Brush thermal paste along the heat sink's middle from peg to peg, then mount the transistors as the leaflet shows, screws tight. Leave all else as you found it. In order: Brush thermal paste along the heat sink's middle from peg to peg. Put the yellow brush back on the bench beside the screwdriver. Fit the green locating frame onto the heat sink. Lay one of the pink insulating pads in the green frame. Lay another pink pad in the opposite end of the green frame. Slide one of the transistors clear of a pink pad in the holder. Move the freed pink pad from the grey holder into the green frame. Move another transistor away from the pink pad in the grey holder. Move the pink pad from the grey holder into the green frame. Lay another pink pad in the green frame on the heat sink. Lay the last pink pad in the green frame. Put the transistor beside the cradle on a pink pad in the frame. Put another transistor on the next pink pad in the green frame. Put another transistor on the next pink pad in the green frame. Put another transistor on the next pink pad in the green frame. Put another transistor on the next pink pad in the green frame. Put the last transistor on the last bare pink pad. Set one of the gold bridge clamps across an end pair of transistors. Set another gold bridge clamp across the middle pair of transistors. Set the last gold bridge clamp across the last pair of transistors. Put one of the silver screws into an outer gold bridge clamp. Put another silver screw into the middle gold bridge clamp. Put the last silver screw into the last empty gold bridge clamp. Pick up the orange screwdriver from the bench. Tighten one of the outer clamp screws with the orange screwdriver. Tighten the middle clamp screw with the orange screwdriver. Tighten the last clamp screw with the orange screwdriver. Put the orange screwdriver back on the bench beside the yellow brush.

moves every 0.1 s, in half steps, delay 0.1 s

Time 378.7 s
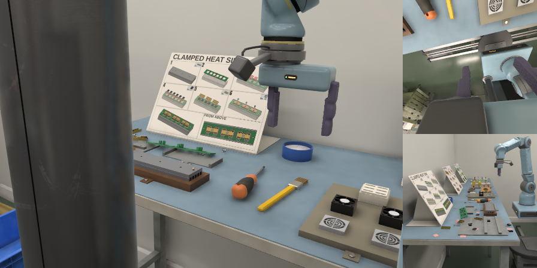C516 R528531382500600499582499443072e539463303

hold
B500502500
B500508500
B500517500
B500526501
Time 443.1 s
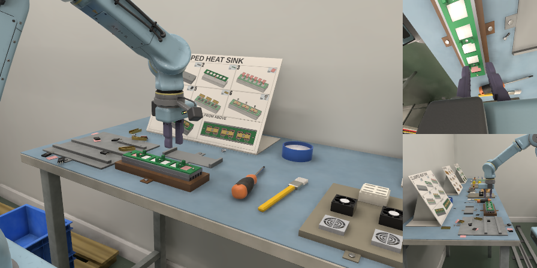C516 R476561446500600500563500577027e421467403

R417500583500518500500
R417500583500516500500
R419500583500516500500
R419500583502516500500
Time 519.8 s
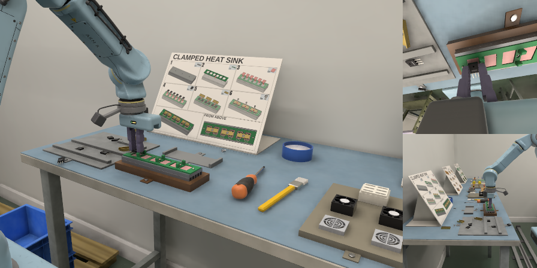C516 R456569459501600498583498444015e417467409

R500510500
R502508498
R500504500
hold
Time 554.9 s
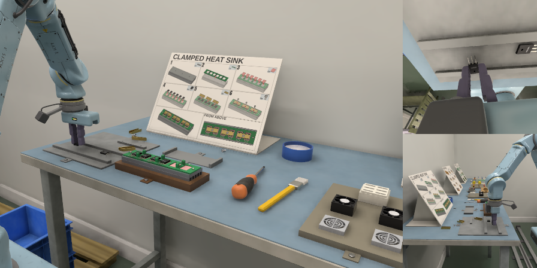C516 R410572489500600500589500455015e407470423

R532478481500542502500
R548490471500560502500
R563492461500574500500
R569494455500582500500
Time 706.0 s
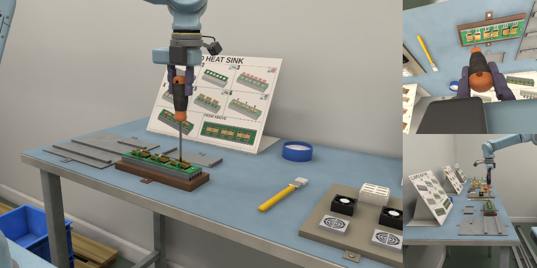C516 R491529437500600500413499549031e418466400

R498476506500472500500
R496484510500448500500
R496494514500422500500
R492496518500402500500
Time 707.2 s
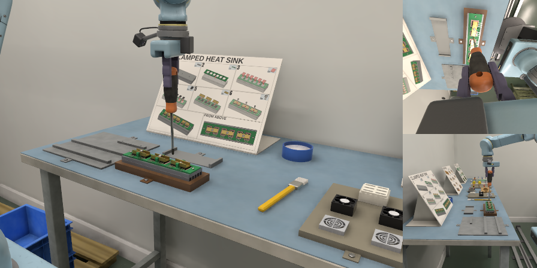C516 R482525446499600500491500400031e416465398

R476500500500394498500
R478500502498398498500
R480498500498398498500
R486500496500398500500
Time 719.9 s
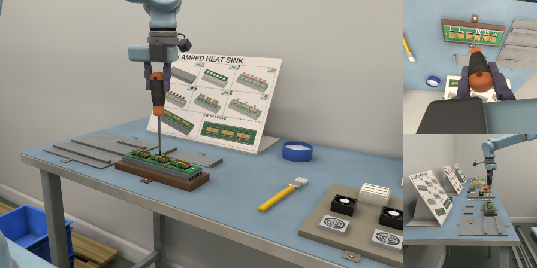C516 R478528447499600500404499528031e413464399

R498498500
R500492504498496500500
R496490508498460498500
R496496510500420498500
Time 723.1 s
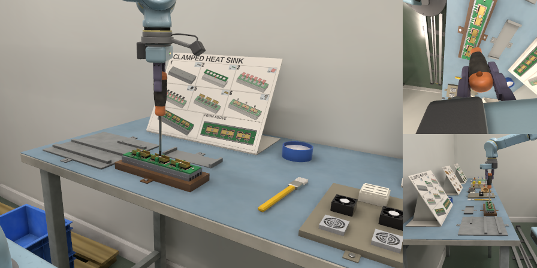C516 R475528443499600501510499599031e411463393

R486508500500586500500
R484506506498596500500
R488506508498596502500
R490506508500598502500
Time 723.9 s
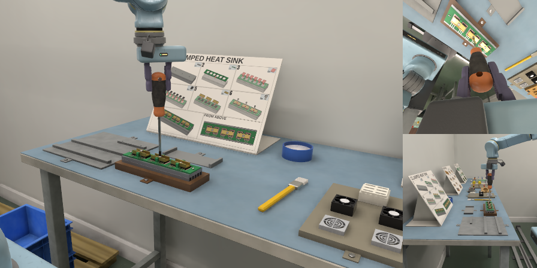C516 R470528446501600500599499512031e409463394

R500506514500596502500
R504506514500598502500
R506506514500596502500e516502506
R508506510502598502500
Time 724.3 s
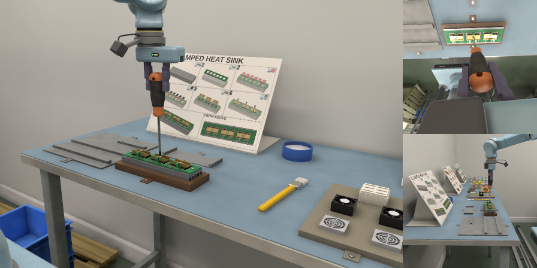C516 R471528449501600500583499445031e410463395

R512506508502600502500
R510508510500600500500
R512508508500600500500
R512508502502602500500
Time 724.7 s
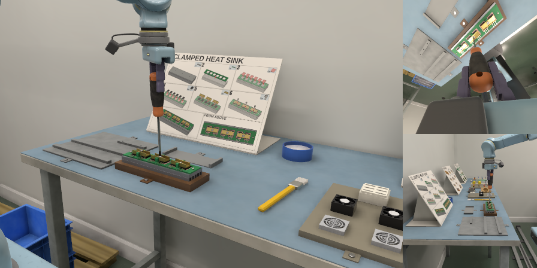C516 R473528451501600499524499403031e412464397

R514508500502602500500
R518508500500606502500
R518508498500606502500
R514508490502604500500
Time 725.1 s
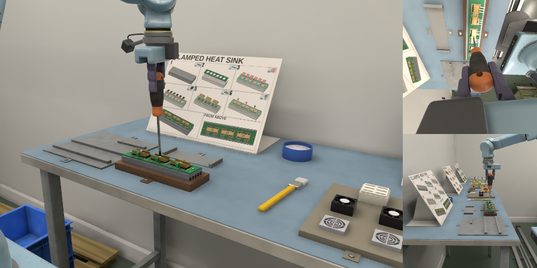C516 R476529451499600499450499414031e414464399

R508506488502604498500
R510508488500604500500
R506508488500606500500
R504508486500604500500
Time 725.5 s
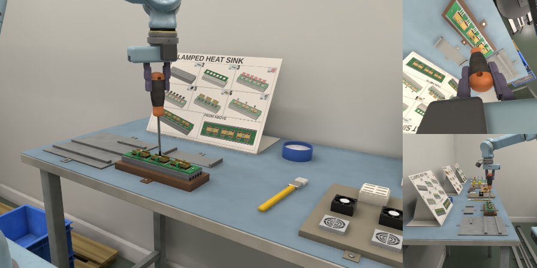C516 R478529449499600500404499473031e413464399

R500508488498600500500
R502508492498562502500
hold
hold
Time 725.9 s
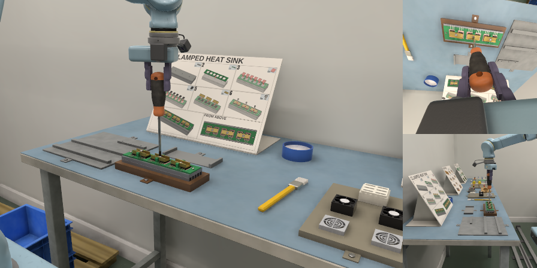C516 R478529447499600500404499529031e413464399

hold
R500498502498502500500
R500492504498496500500
R498490506500460498500
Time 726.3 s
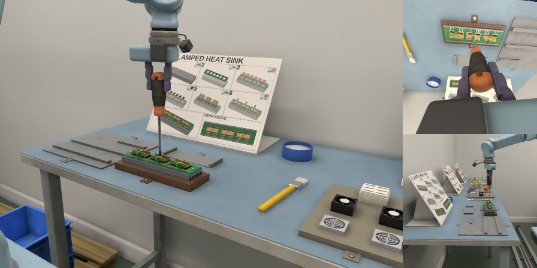C516 R478528447499600500404499528031e413464399

R496496510500420498500
R498500512500400500500
R496502514498398500500
R492502512498396500500
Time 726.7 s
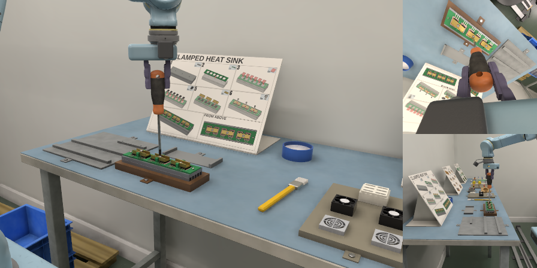C516 R477528449500600500408500461031e413464400

R490500508500398500500
R490500504500398500500
R486500502500398498500
R484500504498398498500
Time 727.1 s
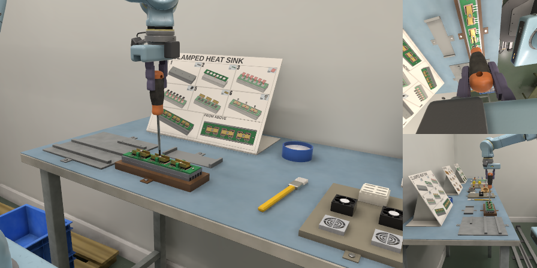C516 R475528451500600500461500408031e413464399

R488500500498398500500
R490500496500400500500
R490500494500402500500
R488500492500402498500
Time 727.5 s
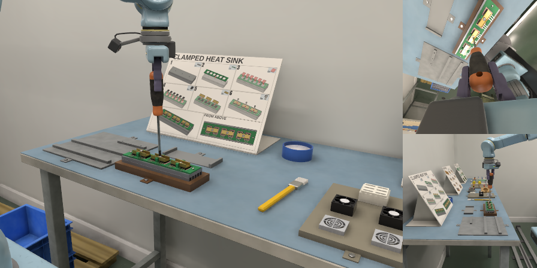C516 R472528450500600500535500406031e411463397

R490502490500402498500
R490498488500404498500
R496498490498404500500
R500500490498404500500
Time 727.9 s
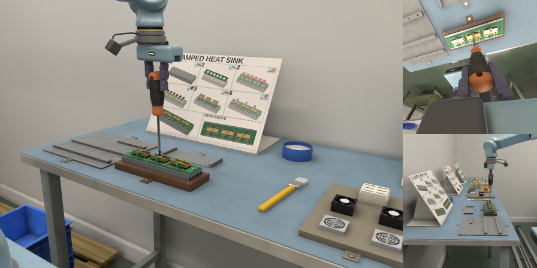C516 R470528448500600500589500455031e409463395

R502500488500406500500
R498500488500406498500
R502500488500406498500
R506500488500404498500
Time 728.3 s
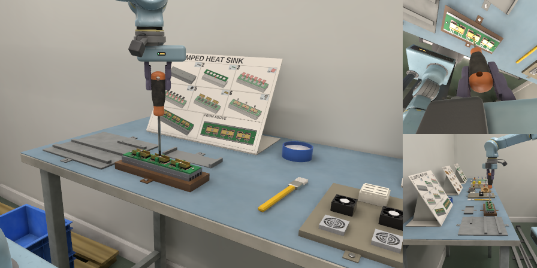C516 R471528445500600500597500524031e409462393

R510498490500404500500
R510498492500406500500
R512500494500406500500
R510500494500406498500
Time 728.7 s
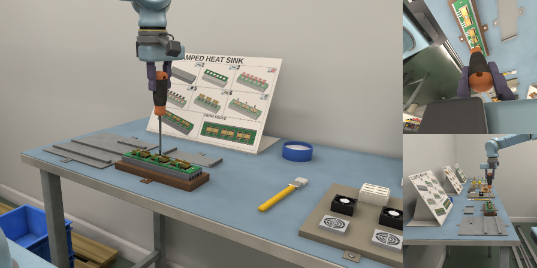C516 R473528444500600501557500582031e410462393

R512500496500406498500
R510502500500428500500e514504496
R506510500500464500500
R498510500500512500500
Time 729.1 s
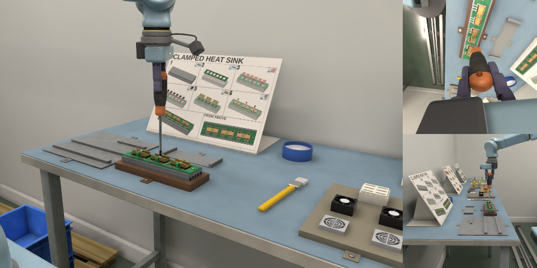C516 R475528443499600501509499600031e412463393

R490508502498560500500
R488508504498586502500
R484506504500594500500
R488506506500596502500
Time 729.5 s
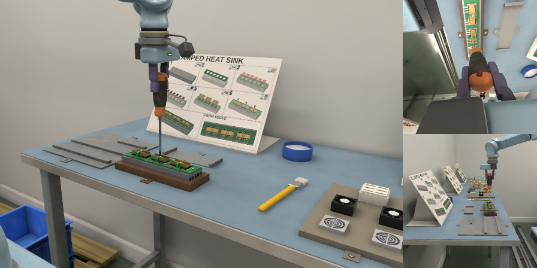C516 R472529444501600501560499580031e409463392

R490506510500596502500
R490506512500598502500
R494506512500596502500
R496506512502596502500
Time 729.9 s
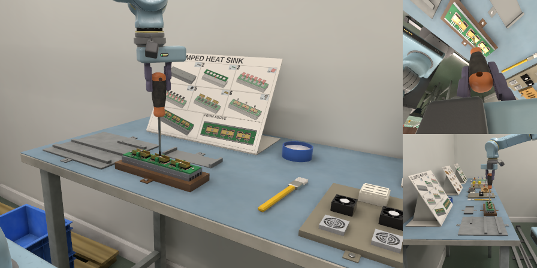C516 R471529446501600500598499521031e409463393

R498506512502598502500
R500506512502596502500
R504506516500596502500
R506508514500596502500
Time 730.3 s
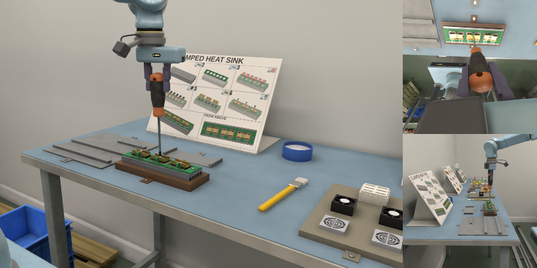C516 R471529448501600500587499451031e410463395

R506508512502598500500
R508508510502600500500
R514508508502600502500
R516508506502600502500
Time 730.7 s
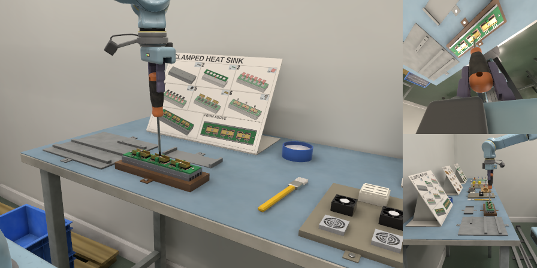C516 R472529450500600500532500405031e412464397

R514508506500600500500
R514508502500602500500
R516508496502604500500
R514508494502606500500
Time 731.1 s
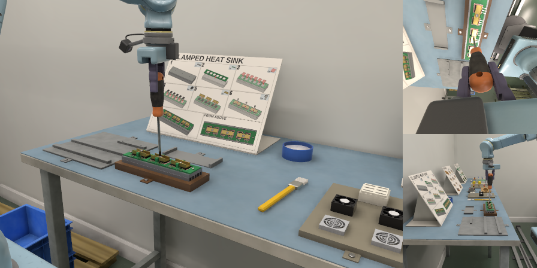C516 R475529451499600500457500410031e413464399

R514508492500604500500
R512508490500604500500
R510508492498604500500
R508508490498604500500
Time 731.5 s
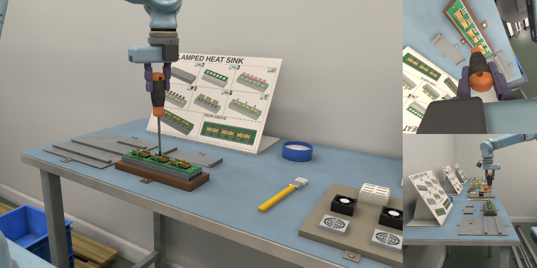C516 R478529449499600500406499465031e414465400

R504508484500606500500
R498508486500600498500
R500508492498560500500
R500508498498522500500
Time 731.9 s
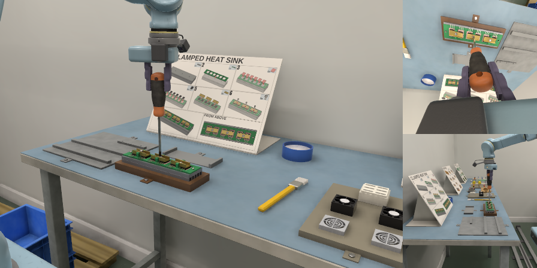C516 R478529447499600500404499528031e412464400

hold
hold
R500498502498502500500
R500492504498496500500
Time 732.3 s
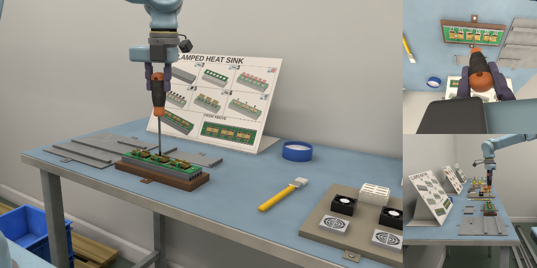C516 R478529447499600500405499530031e412464400

R500492506500460500500
R500496510500420500500
R494500512500400498500
R492502512500398498500
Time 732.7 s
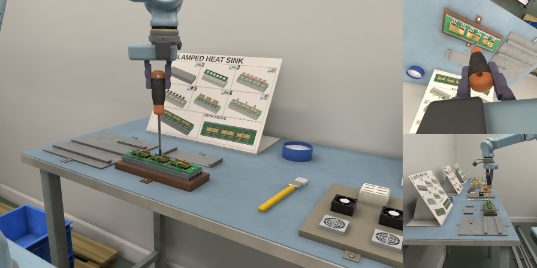C516 R478528449500600500402500480031e413464400

R492500512498398500500
R492502510498398500500
R490502506500398500500
R488500502500398500500
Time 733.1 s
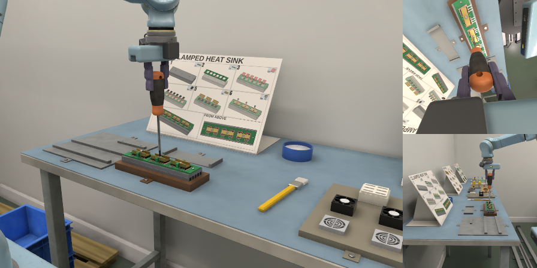C516 R476528451500600500443500418031e413464399

R484500502498396498500
R484500500498400498500
R488498496500400500500
R490500492500402500500
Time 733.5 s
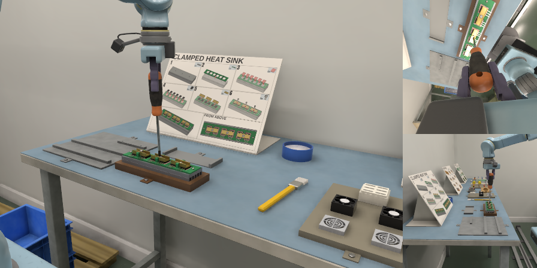C516 R473528451500600500517500401031e411464398

R492500492500402500500
R488500494498402498500
R492500492498404498500
R496498488500404500500
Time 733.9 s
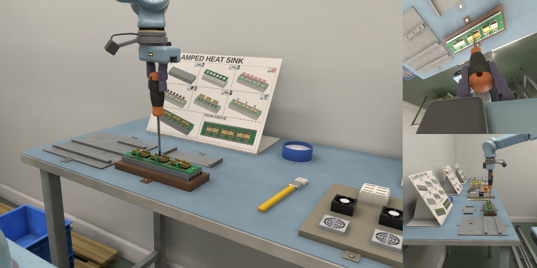C516 R470528449501600500579499439031e409463395

R500500486500406500500
R498500486500406498500
R500500488500406498500
R508500488500406500500
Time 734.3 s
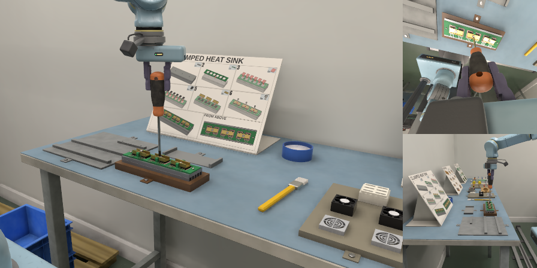C516 R470528446501600500600499506031e408463394

R508500488500406500500
R506500490500406498500
R508498494498406498500
R510498496498406498500
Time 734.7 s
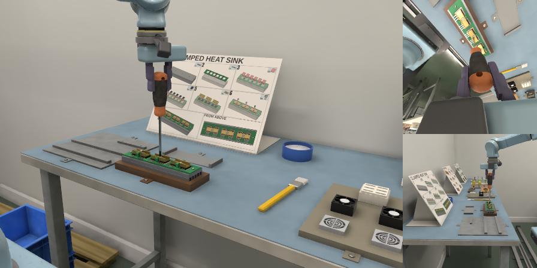C516 R472528444500600500571500570031e409463393

R514500496500406500500e514500494
R512500498500406500500
R510504498500426500500
R504510500500464500500
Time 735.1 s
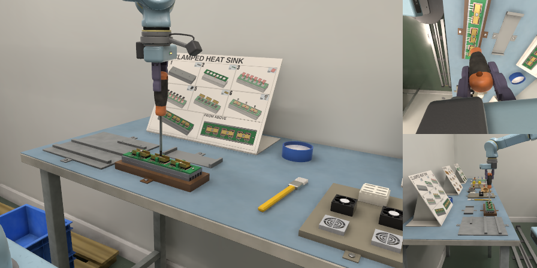C516 R475528443500600501514500599031e412463393

R498510500500514500500
R492510500500560500500
R486510500500586500500
R484508504500596500500
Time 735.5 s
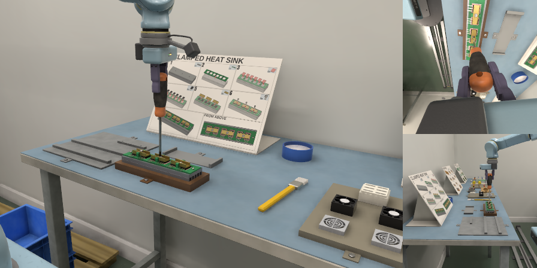C516 R473529443500600501546499589031e410462392

R488508510498596502500
R494506512498596504500
R492508508502596502500
R490508510502598500500
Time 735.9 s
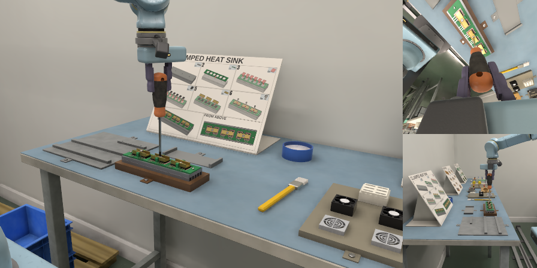C516 R471529445501600501593499537031e409462393

R496508514500596502500
R502508516500596504500
R502508512502598502500
R500508512502598500500
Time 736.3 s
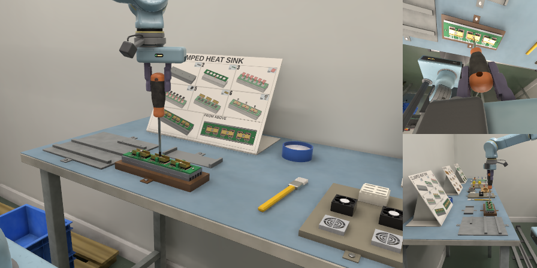C516 R470529448501600500594499467031e410463394

R506508512502596502500
R508508514500598502500
R512508514500600502500
R510508508502600500500
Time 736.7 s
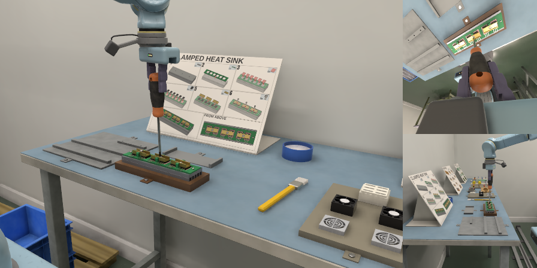C516 R472529450501600499548499413031e412463397

R514508506502602500500
R514508504502600500500
R514508500502602500500
R516508498502604500500
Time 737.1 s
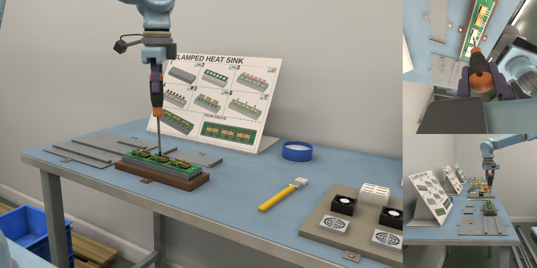C516 R474529451500600499475499403031e413464399

R514508494502606500500
R514508494500606500500
R514508492500606500500
R510508490500606500500
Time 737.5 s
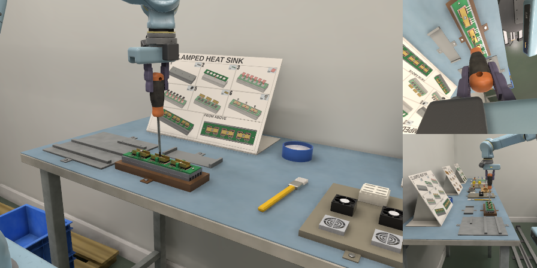C516 R477529450499600499414499449031e414464400

R506508488500604498500
R506508486500604500500
R502508486500598500500
R498508490500564498500
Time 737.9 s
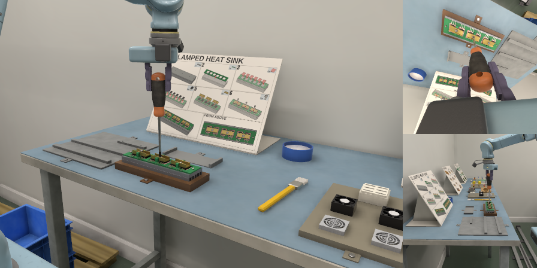C516 R478529447499600500402499522031e413464400

hold
hold
hold
R500500500500502500500
R500492504498496500500
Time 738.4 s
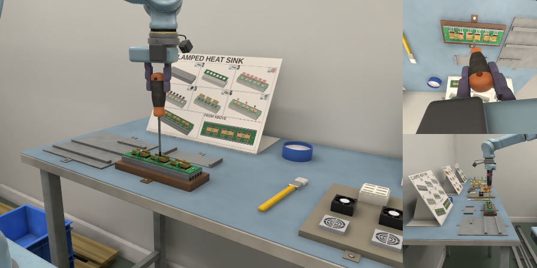C516 R478529447500600500405500531031e412464400

R500490510498460500500
R500496510500420500500
R498502510500402500500
R494502512500398500500
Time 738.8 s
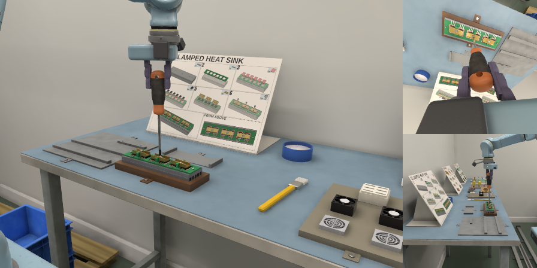C516 R478528448500600500400499491031e413464400

R490502510500398498500
R488500506500398498500
R488500508498398500500
R490500506498398500500
